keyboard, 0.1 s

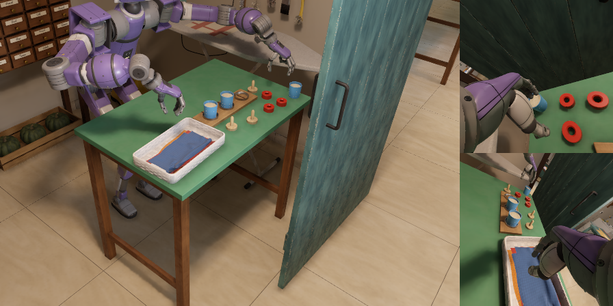R -175 900 1411, 0 100 -1, 96 0 29, 21, tips 15 29 124, 21 64 125, 4 65 125, -13 65 122. L 273 921 1814, 0 100 0, -96 0 28, 73, tips 15 -3 124, 24 -91 125, 6 -90 125, -10 -40 66. Base. Camera 1853, 3 61 79, 100 -5 0

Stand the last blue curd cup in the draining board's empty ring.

L> d10 f2 w1
